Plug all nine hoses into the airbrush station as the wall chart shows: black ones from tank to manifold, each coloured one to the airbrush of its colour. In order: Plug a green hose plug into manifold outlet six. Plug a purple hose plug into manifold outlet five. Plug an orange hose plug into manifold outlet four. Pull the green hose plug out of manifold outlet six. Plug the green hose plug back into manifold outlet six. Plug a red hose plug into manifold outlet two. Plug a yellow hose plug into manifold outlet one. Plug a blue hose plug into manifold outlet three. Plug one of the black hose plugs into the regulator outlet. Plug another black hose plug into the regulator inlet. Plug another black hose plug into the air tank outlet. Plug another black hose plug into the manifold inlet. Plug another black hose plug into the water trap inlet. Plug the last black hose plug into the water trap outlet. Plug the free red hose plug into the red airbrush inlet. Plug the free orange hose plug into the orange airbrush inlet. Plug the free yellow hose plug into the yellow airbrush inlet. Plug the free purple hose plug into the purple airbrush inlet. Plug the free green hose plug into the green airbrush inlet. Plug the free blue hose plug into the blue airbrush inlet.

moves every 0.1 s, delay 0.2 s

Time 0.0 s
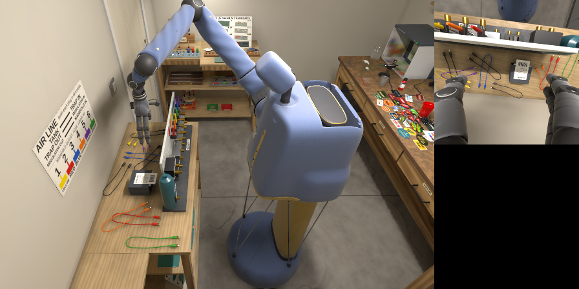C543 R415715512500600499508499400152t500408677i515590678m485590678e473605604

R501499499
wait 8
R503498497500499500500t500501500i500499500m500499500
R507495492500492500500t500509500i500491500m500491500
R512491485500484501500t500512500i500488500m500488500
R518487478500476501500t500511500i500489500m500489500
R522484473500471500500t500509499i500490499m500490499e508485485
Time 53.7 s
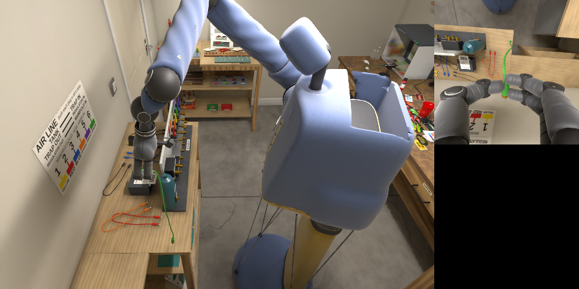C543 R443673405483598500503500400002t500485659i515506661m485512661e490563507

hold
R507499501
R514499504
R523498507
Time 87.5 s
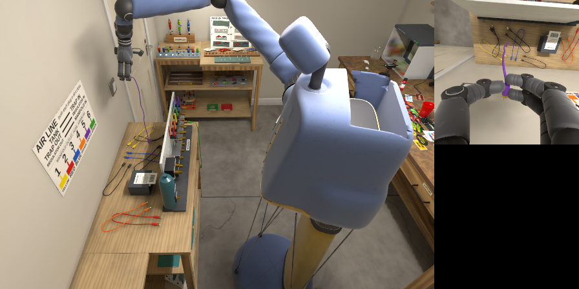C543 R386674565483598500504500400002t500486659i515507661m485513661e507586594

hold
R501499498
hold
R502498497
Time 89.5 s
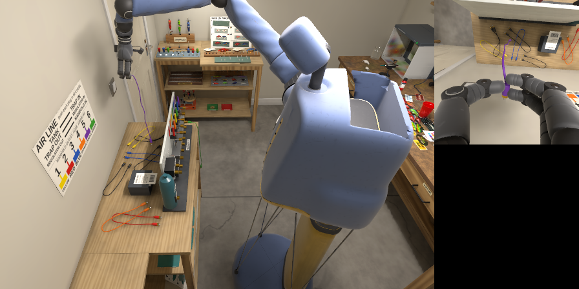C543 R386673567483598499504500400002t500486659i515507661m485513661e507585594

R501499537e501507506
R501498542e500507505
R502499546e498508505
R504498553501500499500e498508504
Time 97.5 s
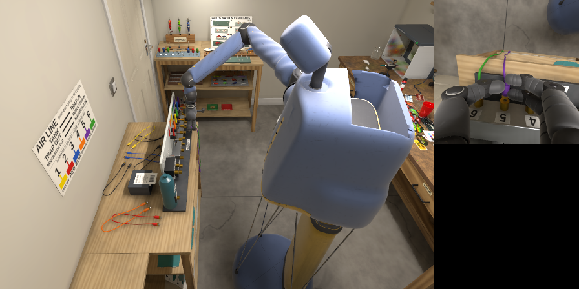C543 R458787600496600506507506400001t500486660i515506661m485513661e544649641

hold
R496497499500500497500
R494496499500500495500
R492496498503500497500
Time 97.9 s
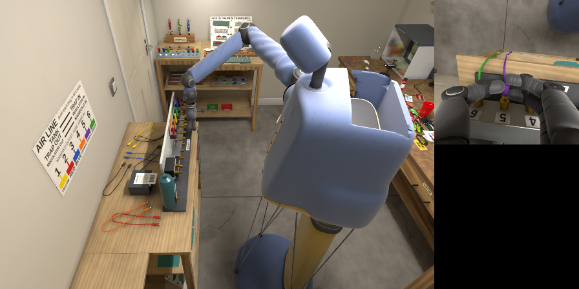C543 R458787600496600506507506400001t500486660i515506661m485513661e544649641

R492497498506500499500
R493497498507500500500e480496491
R494497498507500500500
R494497498503500499500
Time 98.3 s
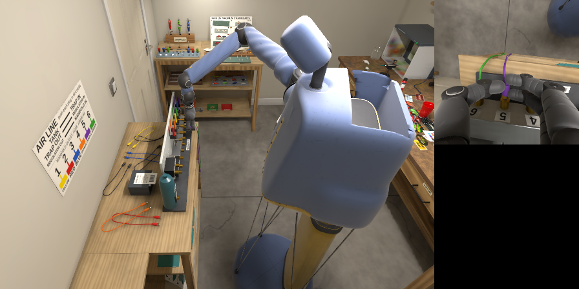C543 R457786600500600509507509401001t500486660i515506661m485513661e539649639

R494497498499500499500
hold
hold
hold
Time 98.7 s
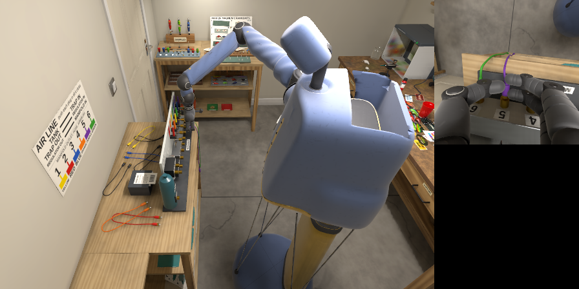C543 R457786600499599513507513401001t500486660i515506661m485512661e537647638

R496497498499501498500
hold
hold
hold
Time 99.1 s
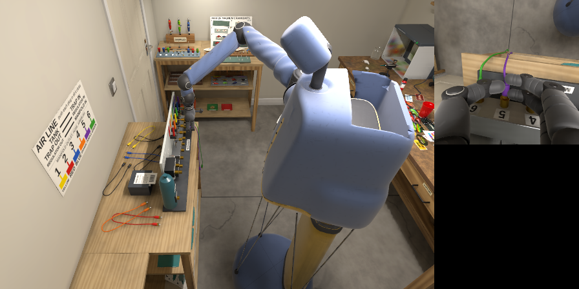C543 R456786600498599513507513401001t500486660i515506661m485512661e537647638

hold
hold
R496497499
hold
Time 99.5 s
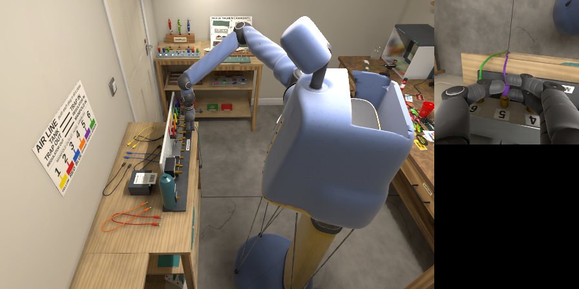C543 R456786600498599513507513401001t500486660i515506661m485512661e537647638

R496498499500500498500
R497498498502500500500
R497499498500500500500
R497499499493500500500
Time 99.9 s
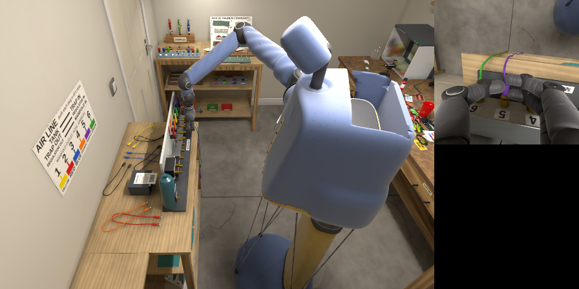C543 R456786600498599514507514401001t500486660i515506661m485512661e537647638

R497498499492500500500
R498498499498500500500
R497499498502500500500
R497499498502500499500
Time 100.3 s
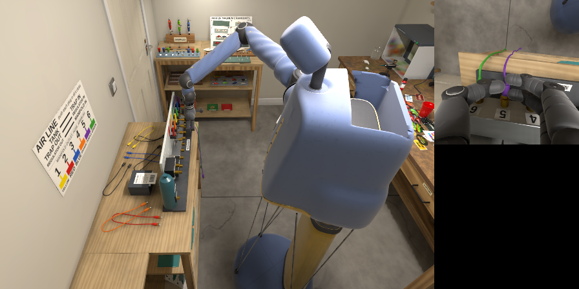C543 R456786600496600508507509401001t500486660i515506662m485512661e541648640

R497498498
hold
hold
hold
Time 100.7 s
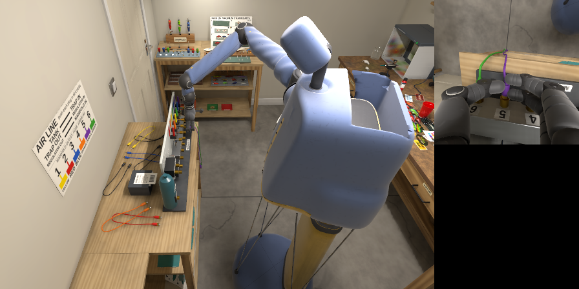C543 R456786600497599510507510401001t500486660i515506661m485512661e540648639

hold
hold
hold
hold
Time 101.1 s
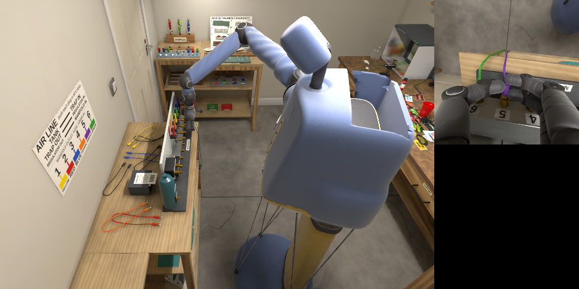C543 R456786600496599510507510401001t500486660i515506661m485512661e540648639

hold
hold
hold
hold
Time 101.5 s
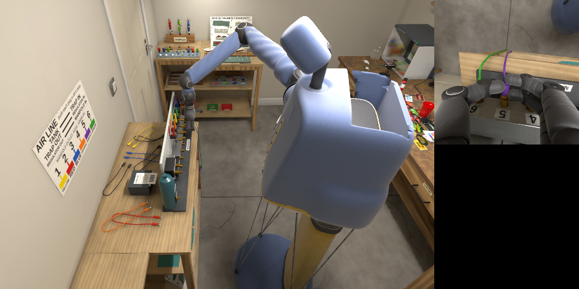C543 R456786600496599510507510401001t500486660i515506662m485512661e540648639

hold
hold
hold
hold
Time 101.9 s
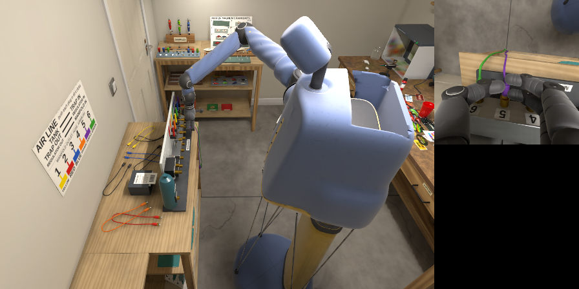C543 R456786600496599510507510401001t500486660i515506662m485512661e540648639

hold
hold
hold
hold
